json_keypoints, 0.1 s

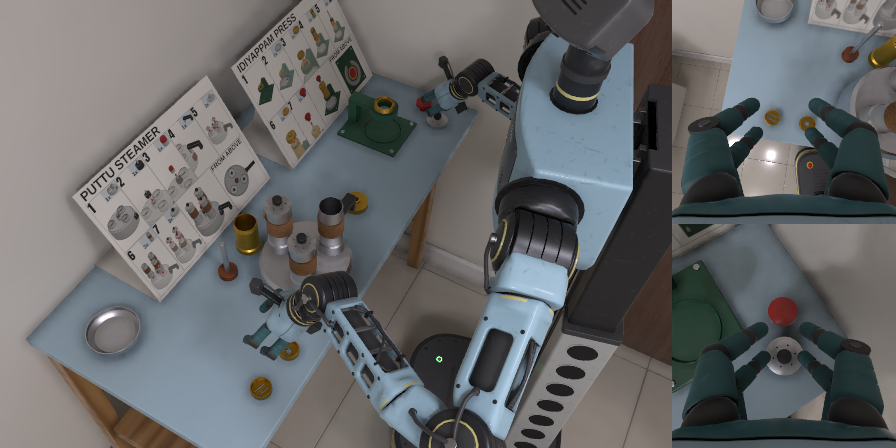R 287 -543 818, 40 -41 -82, -72 -69 0, 32, tips 19 -24 131, 19 24 131, -19 24 131, -19 -24 131. L 465 279 961, 55 -6 -83, -10 -99 0, 50, tips 19 33 131, 19 -33 131, -19 -33 131, -19 33 131. Base. Camera 187 820 2022, 16 -59 -79, -96 -26 0
{"right": {"points": [239.6, -493.3, 915.9, 305.8, -525.2, 817.6, 268.5, -560.9, 817.6], "thumb": [18.7, -23.9, 131.3], "index": [18.6, 23.9, 131.1], "middle": [-18.6, 23.5, 131.0], "ring": [-18.6, -23.7, 131.3]}, "left": {"points": [398.5, 285.8, 1060.6, 460.9, 244.3, 960.6, 468.2, 314.0, 960.8], "thumb": [18.9, 33.2, 131.1], "index": [18.6, -33.0, 131.2], "middle": [-18.6, -32.6, 131.3], "ring": [-18.6, 32.9, 131.1]}, "base": [0.0, 0.0, 0.000]}

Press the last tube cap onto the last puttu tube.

{"right": {"points": [239.3, -492.5, 899.7, 301.9, -527.7, 801.3, 271.4, -556.9, 801.4], "thumb": [18.7, -19.7, 131.2], "index": [18.6, 19.6, 131.1], "middle": [-18.6, 19.1, 131.0], "ring": [-18.6, -18.5, 131.3]}, "left": {"points": [398.4, 285.8, 1060.6, 460.8, 244.0, 960.6, 468.1, 314.2, 960.7], "thumb": [18.9, 33.6, 131.1], "index": [18.6, -33.4, 131.3], "middle": [-18.6, -33.0, 131.3], "ring": [-18.6, 33.2, 131.1]}}
